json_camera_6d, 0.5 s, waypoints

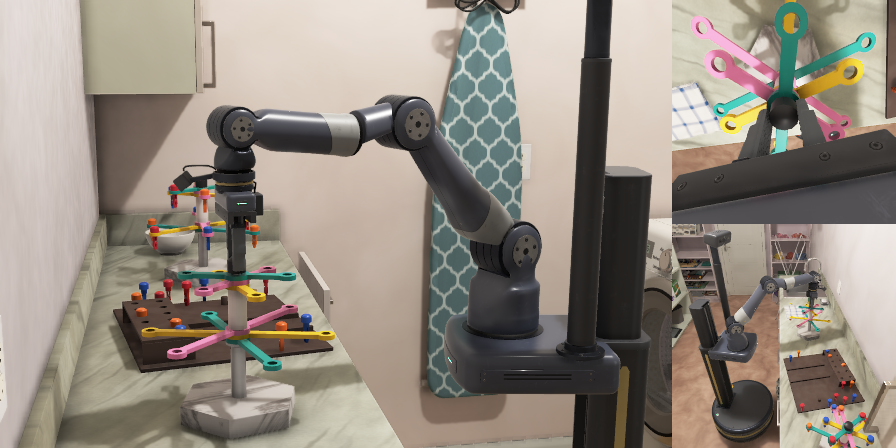R -167 62 1550, 1 98 19, -31 -18 93, 31. Base. Camera 633, 0 -98 -19
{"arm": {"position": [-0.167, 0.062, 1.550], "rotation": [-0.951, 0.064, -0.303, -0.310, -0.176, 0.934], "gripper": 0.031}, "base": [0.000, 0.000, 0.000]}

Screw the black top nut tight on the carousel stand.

{"arm": {"position": [-0.167, 0.062, 1.550], "rotation": [-0.954, -0.051, 0.295, 0.299, -0.177, 0.938], "gripper": 0.000}, "base": [0.000, 0.000, 0.000]}
